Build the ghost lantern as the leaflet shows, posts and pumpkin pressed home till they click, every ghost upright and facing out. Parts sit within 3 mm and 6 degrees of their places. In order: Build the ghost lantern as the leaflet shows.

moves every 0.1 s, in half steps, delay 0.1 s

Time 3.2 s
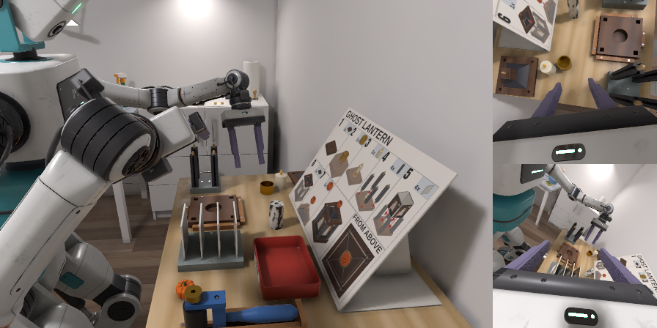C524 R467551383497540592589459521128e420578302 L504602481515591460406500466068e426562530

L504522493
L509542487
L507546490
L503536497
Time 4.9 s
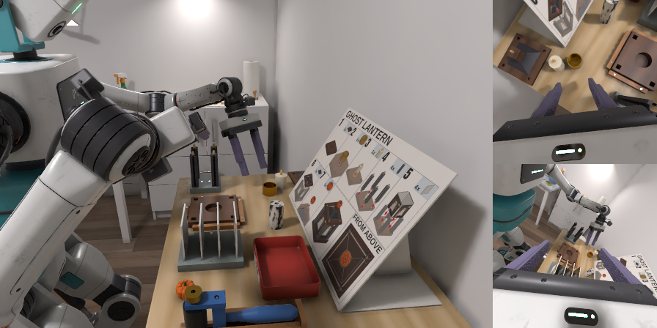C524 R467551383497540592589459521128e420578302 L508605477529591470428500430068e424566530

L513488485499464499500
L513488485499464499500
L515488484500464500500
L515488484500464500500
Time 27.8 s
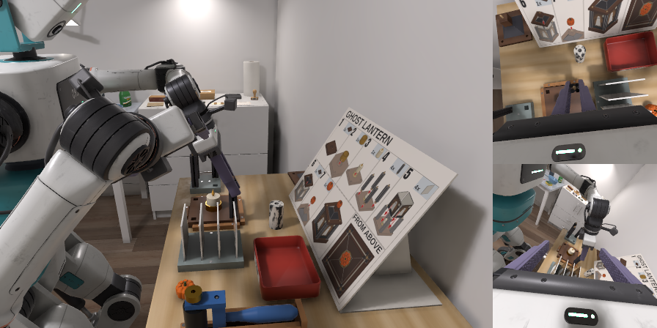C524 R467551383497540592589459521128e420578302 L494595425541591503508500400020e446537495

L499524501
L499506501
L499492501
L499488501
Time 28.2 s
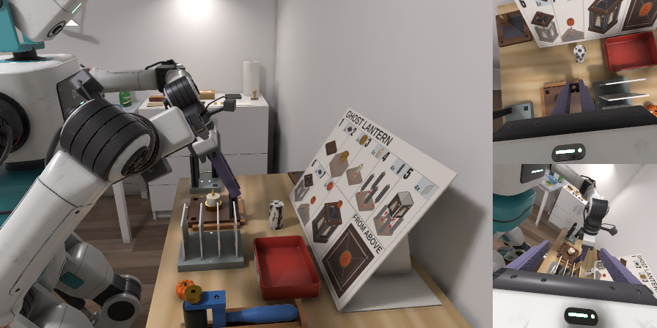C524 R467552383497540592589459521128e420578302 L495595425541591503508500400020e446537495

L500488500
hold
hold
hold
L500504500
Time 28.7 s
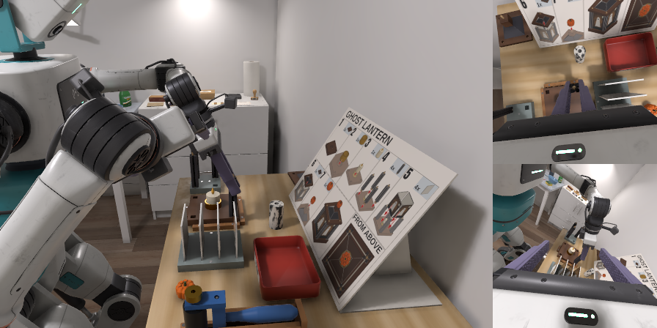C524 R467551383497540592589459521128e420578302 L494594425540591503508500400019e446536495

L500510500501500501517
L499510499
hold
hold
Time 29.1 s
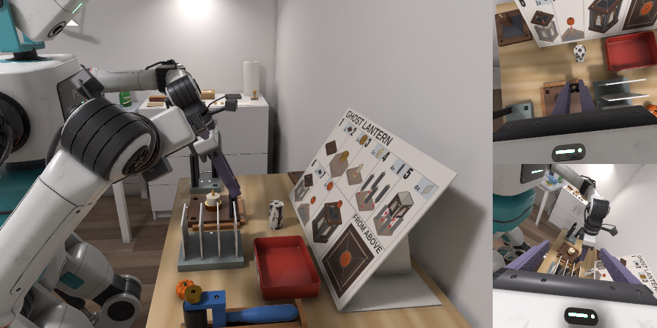C524 R467551383497540592589459521128e420578302 L495595425540592503508500400028e446537495

L499496501
L499474501
L500448503500500500504
L499432504
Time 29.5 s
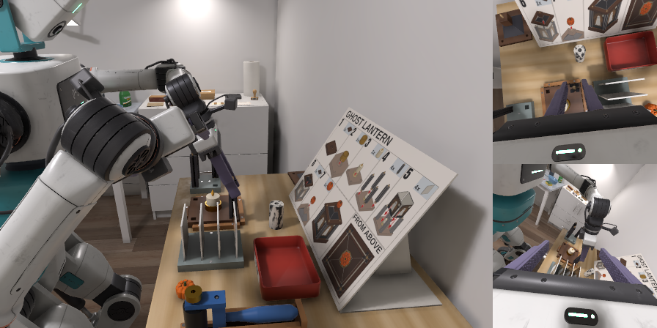C524 R467551383497540592589459521128e420578302 L494593425540592503508500400036e446536495

L492428512
L471440541
L451456569
L442472585
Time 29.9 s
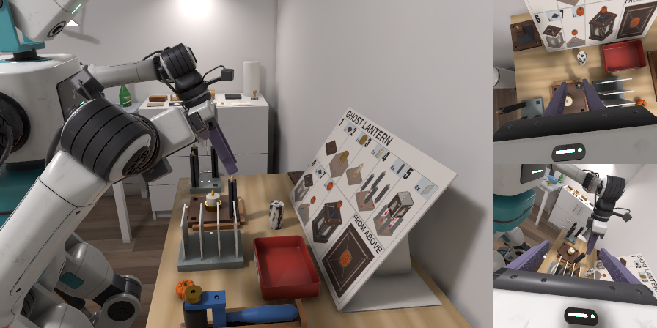C524 R467551383497540592589459521128e420578302 L491579429540592503508500400040e445528499

L438484589
L437496591
L437504591500498503500
L438512589
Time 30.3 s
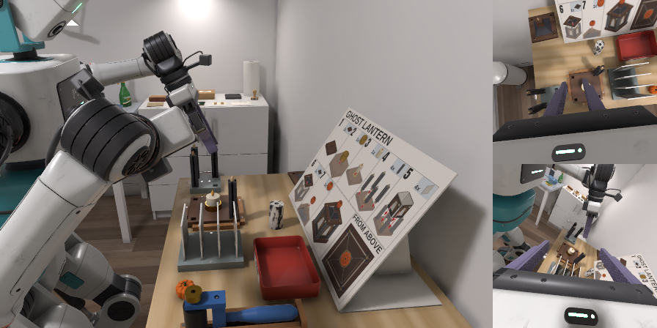C524 R467551383497540592589459521128e420578302 L478574448541591503508500400040e437528519

L443520584
L456528560
L472530537
L487520518
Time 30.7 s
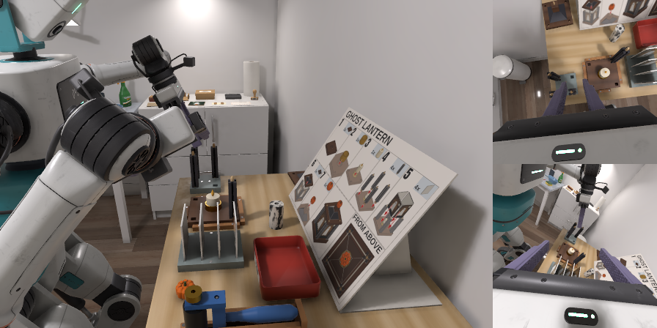C524 R467551383497540592589459521128e420578302 L467577464540591503508499400040e426532536

hold
hold
L500500500
hold
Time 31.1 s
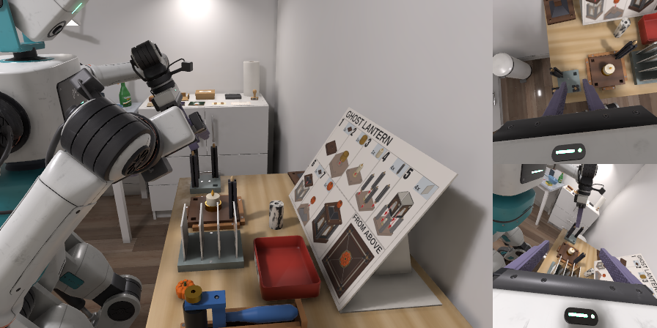C524 R467551383497540592589459521128e420578302 L465580468540592503509500400040e424533538

hold
L499522501
L497542500
L497552500
L500554500
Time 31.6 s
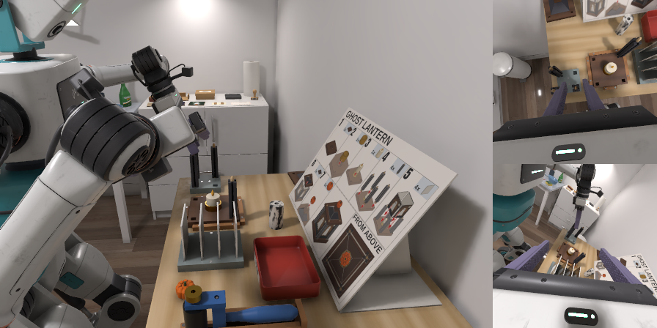C524 R467551383497540592589459521128e420578302 L464585468539592503509500400040e423536538

L500546500
L500532500
L500516500
L500506500
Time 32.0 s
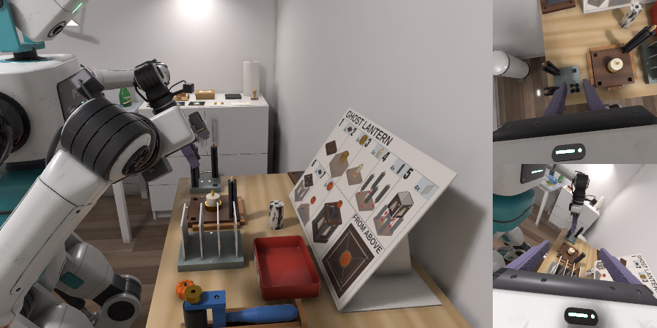C524 R467551383497540592589459521128e420578302 L465594468539592503509500400040e423541539

hold
L500500500501500501460
hold
hold
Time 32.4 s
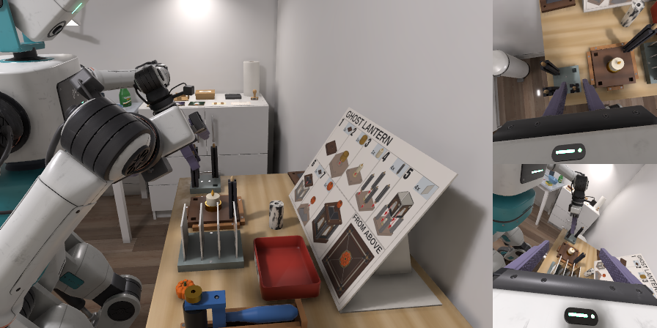C524 R467551383497540592589459521128e420578302 L465595468539592504509500400040e423542538

hold
hold
hold
hold
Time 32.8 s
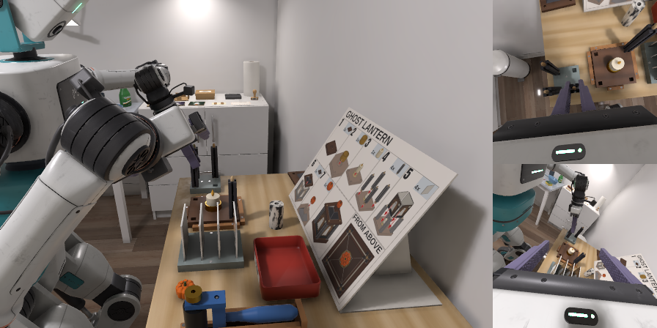C524 R467551383497540592589459521128e420578302 L465595468539592504509501400020e423541538

hold
L500476500
L500452494
L504448463e531462469
L508456432
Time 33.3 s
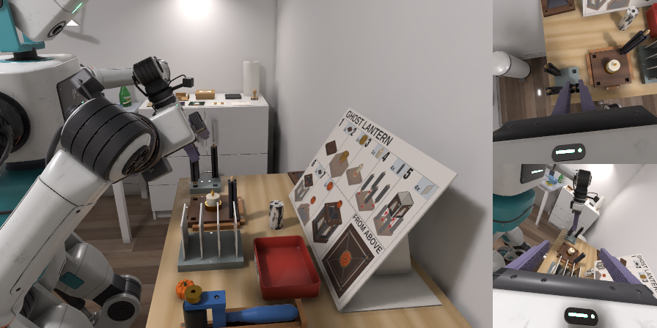C524 R467551383497540592589459521128e420578302 L465589466539592504509500400019e424539538

L511472410
L511486402499500499500e557470414
L512496400e546462410
L512502400e539472409
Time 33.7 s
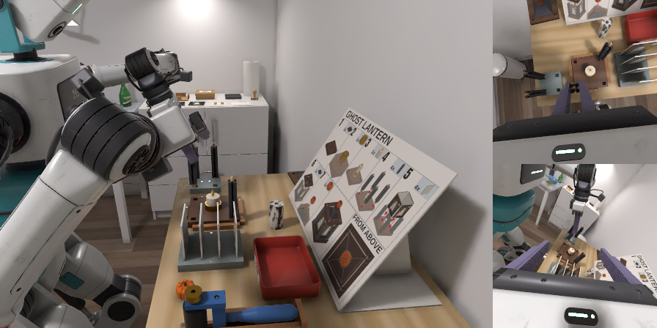C524 R467551383497540592589459521128e420578302 L467583446539592504509501400019e437531521

L511510405
L511516413
L507522436497502500500
L505524462
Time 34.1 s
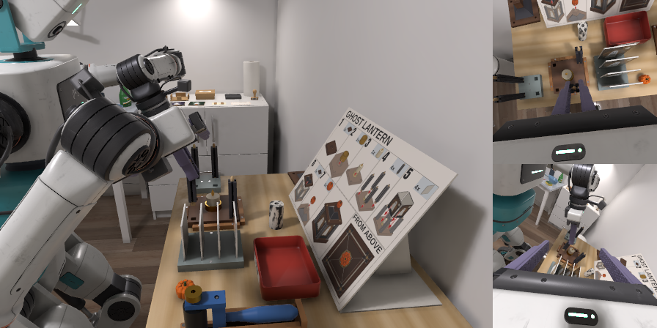C524 R467551383497540592589459521128e420578302 L469585428539592504509501400019e444528501

L503516484
hold
hold
hold
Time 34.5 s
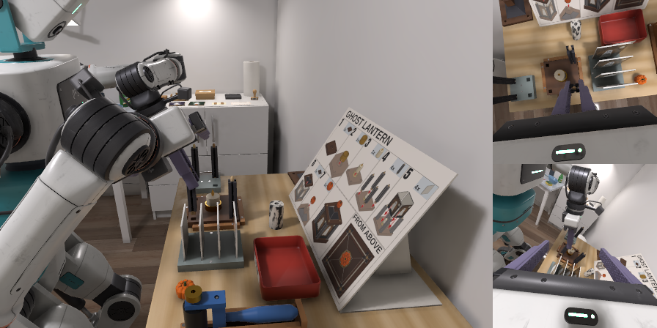C524 R467551383497540592589459521128e420578302 L470589423539592503508500400019e445530496

hold
L499506499
L499512499
L499516499
L500518500
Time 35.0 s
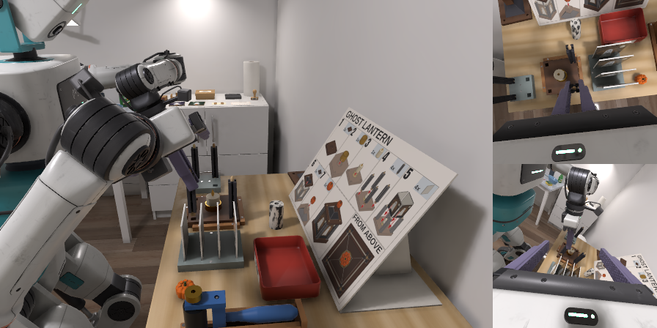C524 R467551383497540592589459521128e420578302 L469590423539592503508500400019e445530496

L500522500
L500522500
L500514500
hold
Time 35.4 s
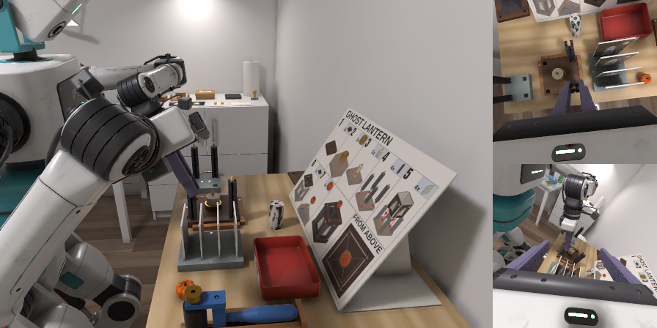C524 R467551383497540592589459521128e420578302 L469594423539592503508500400019e446533496

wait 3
L500514500
L500526500
L500528500
L499522501
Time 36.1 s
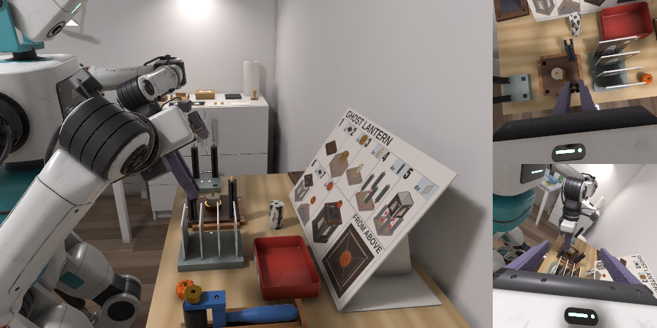C524 R467551383497540592589459521128e420578302 L469595423540592503508500400020e446533496

L500502500
L500488500
L500484500
hold
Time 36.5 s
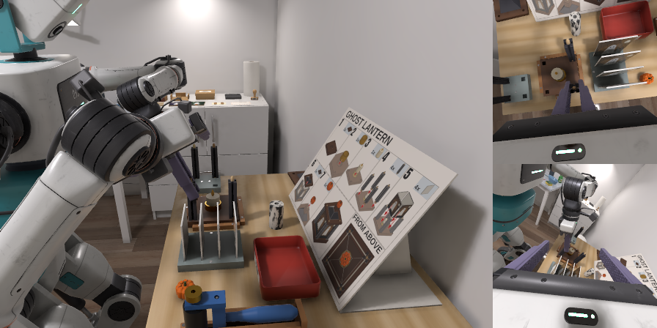C524 R467552383497540592589459521128e420578302 L470595423539592503508500400019e446533496

L497494500
hold
hold
L499504501
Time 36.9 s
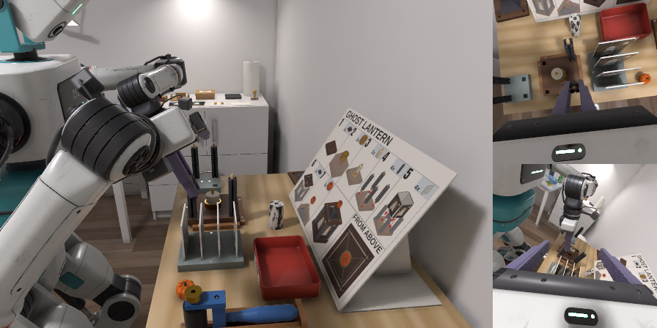C524 R467551383497540592589459521128e420578302 L470594423539592502508499400019e446533497

L499510501503498500517
hold
L499502499
hold
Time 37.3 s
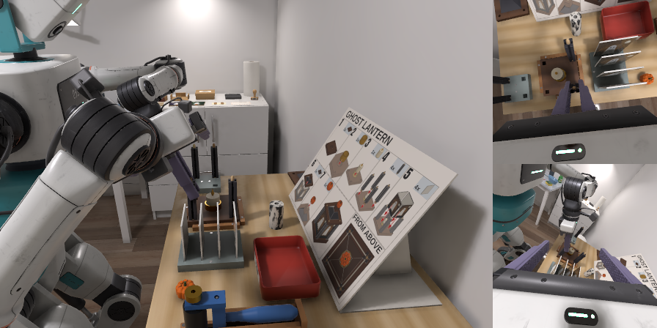C524 R467551383497540592589459521128e420578302 L470596423539592503508500400019e446533496

hold
hold
L500496500
L500474500
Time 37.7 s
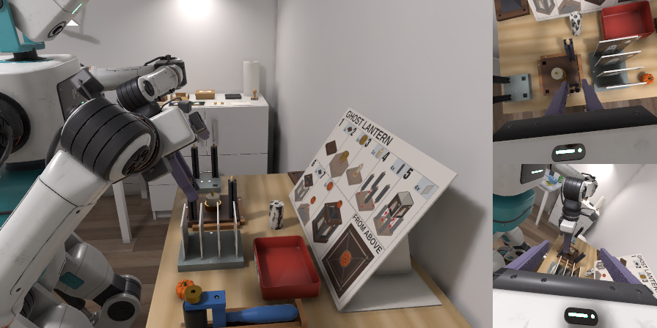C524 R467551383497540592589459521128e420578302 L469595423539592504509500400036e446533496

L500450500500500500504
L500434503
L502428513
L507436546
